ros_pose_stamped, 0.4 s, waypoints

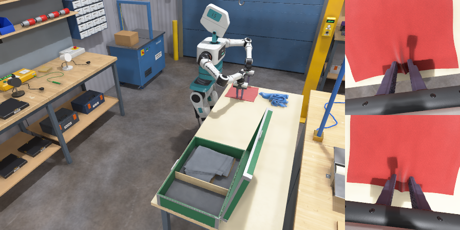R 383 -98 17, 0 14 -99, 100 1 1, 33. L 375 151 17, 0 -14 -99, -100 -1 0, 27. Base. Camera 846 -2289 1319, -40 72 -57, 89 46 -4
right_pose: {position: {x: 0.3829, y: -0.0975, z: 0.0166}, orientation: {x: -0.700, y: -0.710, z: -0.053, w: 0.050}}
right_gripper: {position: 0.0329}
left_pose: {position: {x: 0.3752, y: 0.1509, z: 0.0167}, orientation: {x: 0.710, y: -0.700, z: 0.051, w: 0.048}}
left_gripper: {position: 0.0274}
base: {forward: 0.0000, left: 0.0000, turn_left: 0.000}

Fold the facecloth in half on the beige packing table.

right_pose: {position: {x: 0.3821, y: -0.0976, z: 0.0136}, orientation: {x: -0.701, y: -0.710, z: -0.050, w: 0.052}}
right_gripper: {position: 0.0284}
left_pose: {position: {x: 0.3752, y: 0.1518, z: 0.0136}, orientation: {x: 0.710, y: -0.700, z: 0.050, w: 0.048}}
left_gripper: {position: 0.0270}
